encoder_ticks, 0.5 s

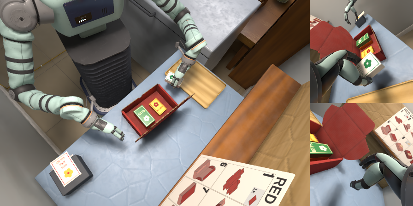R joints 29 35 -18 114 53 -68 29, 542 -141 136, 32 19 -93, 80 48 37, 51, tips 12 7 104, 18 72 105, 3 72 105. L joints 23 44 -7 115 97 -99 7, 446 229 110, 0 0 -100, -53 85 0, 45, tips 13 -10 104, 17 -67 105, 3 -68 105. Torso joints 229. Base. Camera 722 -144 903, -26 26 -93, 52 85 9
2380,2441,1838,3343,2652,1270,2374,51,12,7,104,18,72,105,3,72,105,2312,2544,1972,3358,3154,917,2124,45,13,-10,104,17,-67,105,3,-68,105,229,0,0,2048

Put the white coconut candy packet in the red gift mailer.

2380,2441,1838,3344,2652,1269,2375,52,12,7,104,18,72,105,3,72,105,2489,2430,1837,3198,3182,874,2019,31,13,-23,103,17,-57,104,3,-63,104,229,0,0,2048
